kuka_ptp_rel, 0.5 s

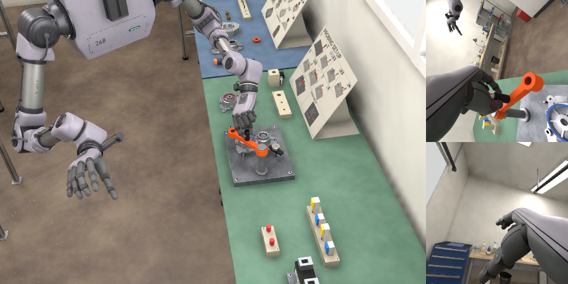R joints 2 25 129 146 50 -109, 569 -331 465, 88 -15 -44, 32 -50 80, 96, tips 15 -12 123, 26 105 124, 5 106 125, -16 106 122, -40 102 103. L joints -28 37 123 65 -43 -77, 363 289 174, 50 -1 -87, -27 95 -17, 0, tips 14 -42 124, 22 -69 125, 5 -44 65, -12 -41 57, -27 -39 53. Torso joints 681. Base. Camera 1423 -562 1333, -63 41 -66, 60 80 -7

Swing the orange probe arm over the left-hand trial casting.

R: PTP_REL {A1 0.05, A2 0.05, A3 -0.03, A4 0.03, A5 0.01, A6 0.01}
L: PTP_REL {A1 2.05, A2 5.07, A3 -3.05, A4 11.44, A5 -1.90, A6 -9.19}
L: SET_middle({middle_x 0.0, middle_y -1.0, middle_z -2.0})
L: SET_ring({ring_x -0.1, ring_y -0.8, ring_z -1.2})
L: SET_little({little_x -0.3, little_y -1.0, little_z -1.2})
